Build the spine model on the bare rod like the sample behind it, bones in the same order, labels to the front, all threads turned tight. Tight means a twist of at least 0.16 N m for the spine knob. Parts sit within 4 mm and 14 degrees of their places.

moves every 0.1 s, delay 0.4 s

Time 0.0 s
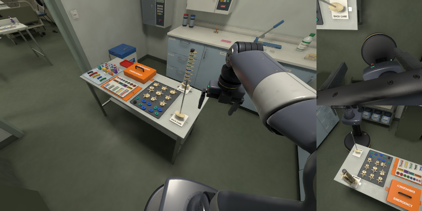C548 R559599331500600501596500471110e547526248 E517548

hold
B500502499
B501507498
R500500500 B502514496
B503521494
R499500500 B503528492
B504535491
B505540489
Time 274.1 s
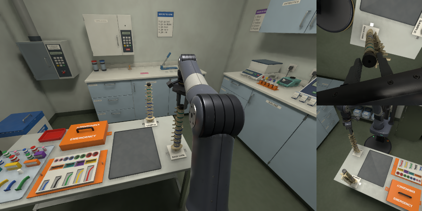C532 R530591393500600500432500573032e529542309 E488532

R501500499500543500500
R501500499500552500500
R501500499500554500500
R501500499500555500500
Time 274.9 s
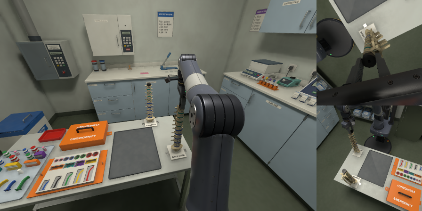C532 R530591393500600501508500600030e529542309 E488532

R501500499500554500500
R501500499500555500500
R501500499500555500500
R501500499499554500500
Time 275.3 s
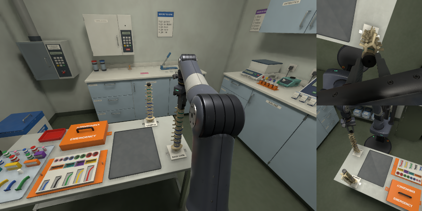C532 R530591393500600501578500562030e529541309 E488532

R501500499499554500500
R501500499500555500500
R501500499500555500500
R501500499500555500500
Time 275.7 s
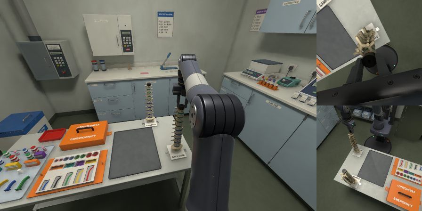C532 R530591393500600501599500486030e529541309 E488532

R501500499499555500500
R501500499499554500500
R501500499500552500500
R501500499500546500500
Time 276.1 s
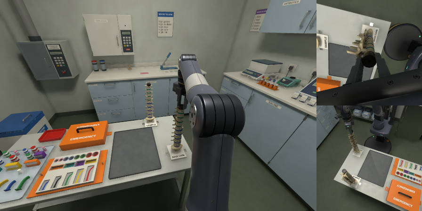C532 R530591393500600501558501418030e529541309 E488532

R501500499499538500500
R501500499499529500500
R501500499500521500500
R501500499500515500500
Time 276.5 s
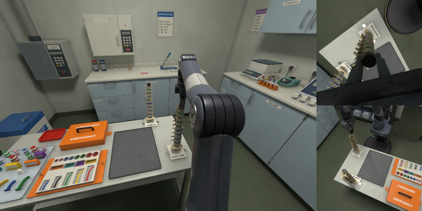C532 R530591393500600501483501401030e529541309 E488532

R501500499499510500500
R501500499499506500500
hold
hold
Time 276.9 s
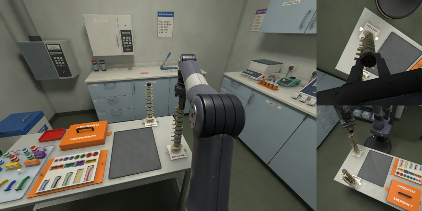C532 R530591393500600501447501415030e529541308 E488532

R501500499500501500512
hold
hold
hold
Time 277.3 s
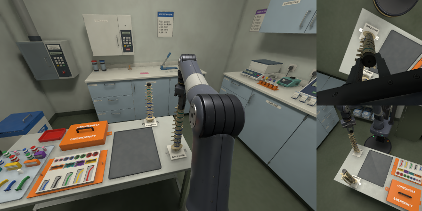C532 R530591393500600501442501419030e529541309 E488532

R500498499500500500518
R500494499
R500487498
R501478495
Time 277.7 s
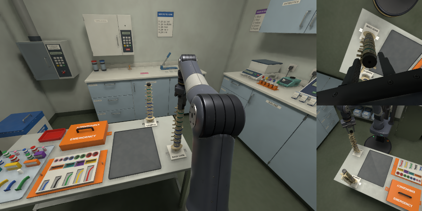C532 R531591393500600501441501419042e529541308 E488532

R502472490
R505476478
R508485466
R509491459
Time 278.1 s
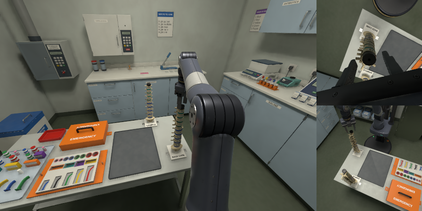C532 R530587393500600501441501419060e529541309 E488532

R509494460
R506496471
R504498482
R502499492
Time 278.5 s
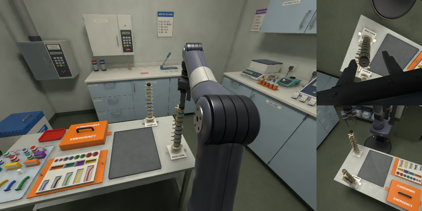C532 R533579382500600501441501419060e530538301 E488532

hold
hold
hold
hold
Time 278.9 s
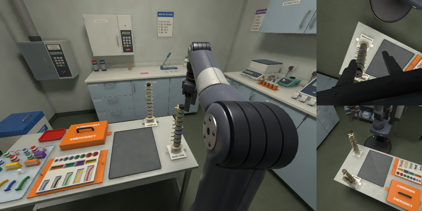C532 R535577371500600501441501419060e530534288 E488532

R501500500
hold
hold
hold
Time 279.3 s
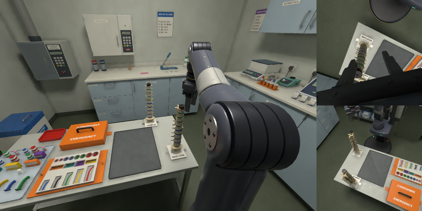C532 R535577371500600501441501419060e530534288 E488532

hold
hold
hold
hold
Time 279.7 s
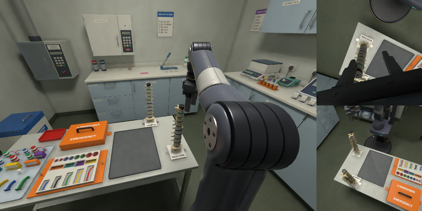C532 R535577371500600501441501419060e530534288 E488532

done
